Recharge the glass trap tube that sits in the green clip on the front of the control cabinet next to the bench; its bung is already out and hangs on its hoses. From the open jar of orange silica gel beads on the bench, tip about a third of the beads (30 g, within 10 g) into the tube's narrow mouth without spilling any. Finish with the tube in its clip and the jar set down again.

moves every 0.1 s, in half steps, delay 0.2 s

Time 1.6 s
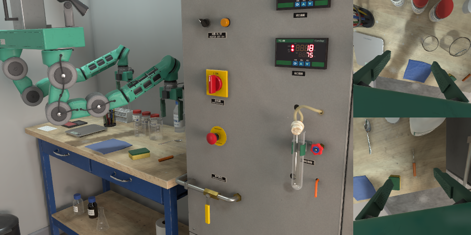C515 R492614683500600500572500430104e410587651 L422606789500600500572500430104e341569746

hold
R503502486495496496500 L504504502506506501500
R506508465489488490500e494502499 L508510505514514503500e506516491
R512512426475474480500e487502494 L515518512530532510500e512524481
R518510382458460467500e474510488 L521522522547548515500e511528469
R519496355442448461500 L530514536561562518500
R514480347432442460500 L534504547569568523500
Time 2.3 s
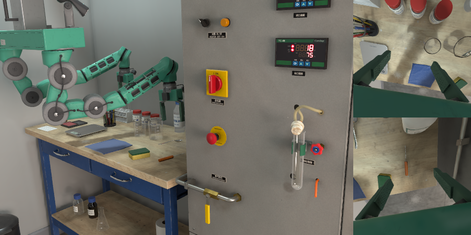C515 R493616673509599489579487440104e407588650 L424608790497599513561512422104e343572745

R510458359425442467500 L536484557571570526500
R510434378420444475500 L541464561573568529500
R510416399416446480500 L546442565576566530500
R504406417414450484500 L546430561576562535500e483524477
R502398440410452486500 L545416557578560538500
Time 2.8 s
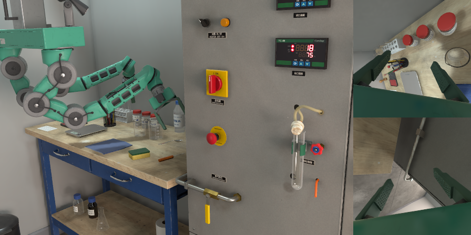C515 R497607640548573451584446502104e386597642 L432605803501575566507565425104e343579736

R502396466410454488500 L548406550578556541500
R502394492408456492500 L548400543580552544500
R500396512407460495500 L549398533579548547500
R501400532404464494500e468504483 L547398522580544551500e475516502
R499408550404466494500 L545402512580540551500e474512504
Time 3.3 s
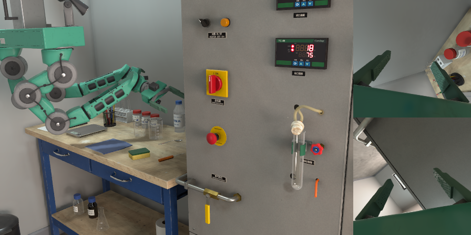C515 R497582630576525440565467568104e369600636 L444584815523526594456589486104e339585733

R496418571404468494500 L544412503579538554500
R492428588404468494500 L545424493579534557500
R489442606403470493500 L543436485580530558500
R485454618404472490500 L542452480579528561500
R478470630403474488500 L540472477578526564500
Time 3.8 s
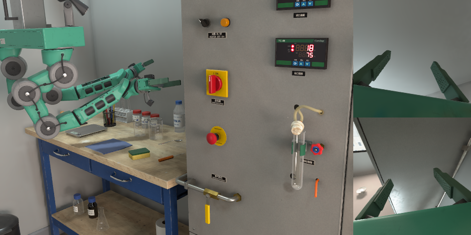C515 R497562646590480462542530585104e359603630 L455563816551482584429547553104e334588734

R474484638403476486500 L538488474577524565500
R468500644404476483500 L535510473577522565500
R459514649402476479500 L532524472576522568500
R449528648402476477500 L526546477574522569500
R442542643405478473500e496518493 L519558478573522570500e487496513
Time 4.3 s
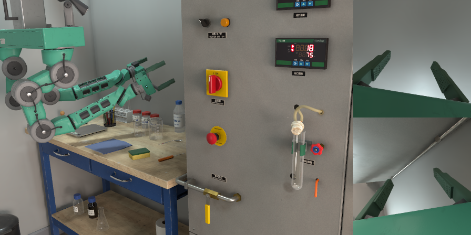C515 R490557678590458508535582545104e355605625 L464559810579472554439466571104e329589737

R435554636407478469500e497510492 L511578484571522571500e491512515
R427564627408476466500e495504492 L502590489569520572500e494512513
R413574621403474459500e484494479 L494598494568522573500e497512514
R394594628388472450500e479492475 L486602500566522574500e502506515
R370618632369468439500e471492469 L476604503564524575500
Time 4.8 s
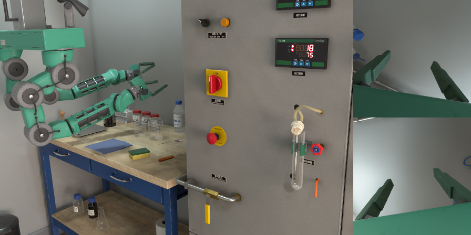C515 R478565705577459549550587494104e353608622 L468576806596501529490408537104e326589740

R351650630349464430500e462494463 L467608507563524576500
R334662612338462423500e450494458 L458602508562526579500
R330674586329464417500e439490453 L453594511560528580500
R346670555336470421500e436494455 L447578510558528580500
R373654524356478433500 L444564509556528581500
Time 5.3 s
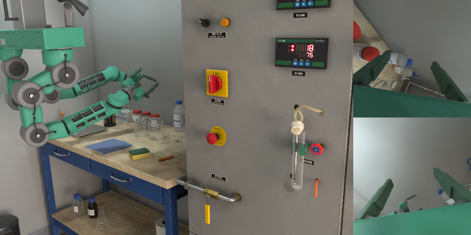C515 R462569719558464573575559469104e350608619 L460601807585547523551416481104e327588743

R415624500389486452500 L444544502553528580500
R455578486 L450522496551528577500
L461506491543524565500
L475496490530518547500
L486492492517510527500
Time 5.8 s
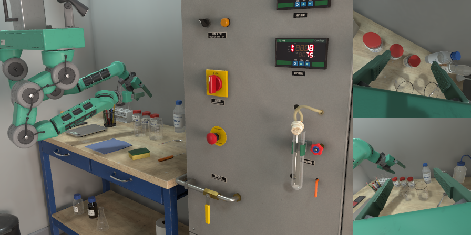C515 R443590723543507590590500457104e341606612 L447613808549579537577480439104e333583743

hold
hold
hold
hold
hold
B500499500
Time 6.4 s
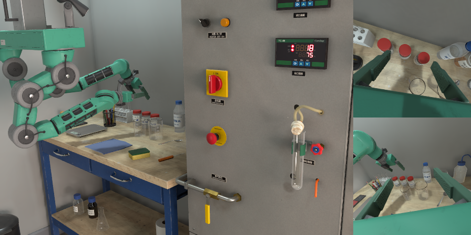C515 R443589723542507590590500457104e341607613 L445612807539582543574500433104e336580741

B500493500
B500483500
B500471500
B501460500
R502500499 B501451500
B501443500
